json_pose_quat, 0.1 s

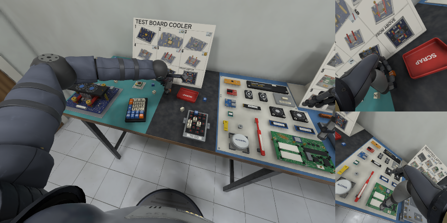R 401 -370 1037, 1 0 -100, 98 -17 1, 96, tips 15 -12 123, 21 106 124, 4 106 125, -13 107 122, -28 104 102. L 648 88 853, 0 0 -100, -99 11 0, 6, tips 18 -32 107, 18 -62 108, 6 -43 74, -10 -40 66, -22 -39 60. Base. Camera 125 12 1335, 61 10 -78, 16 -99 0
{"right": {"position": [0.401, -0.370, 1.037], "rotation": [0.002, 0.766, 0.643, 0.002], "gripper": 0.096, "thumb": [0.015, -0.012, 0.123], "index": [0.021, 0.106, 0.124], "middle": [0.004, 0.106, 0.125], "ring": [-0.013, 0.107, 0.122], "little": [-0.028, 0.104, 0.102]}, "left": {"position": [0.648, 0.088, 0.853], "rotation": [0.001, -0.668, 0.744, 0.001], "gripper": 0.006, "thumb": [0.018, -0.032, 0.107], "index": [0.018, -0.062, 0.108], "middle": [0.006, -0.043, 0.074], "ring": [-0.010, -0.040, 0.066], "little": [-0.022, -0.039, 0.060]}, "base": [0.000, 0.000, 0.000]}

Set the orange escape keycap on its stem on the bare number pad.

{"right": {"position": [0.400, -0.370, 1.038]}, "left": {"position": [0.647, 0.088, 0.850], "rotation": [0.001, -0.668, 0.744, -0.004], "gripper": 0.003, "index": [0.018, -0.057, 0.108]}}
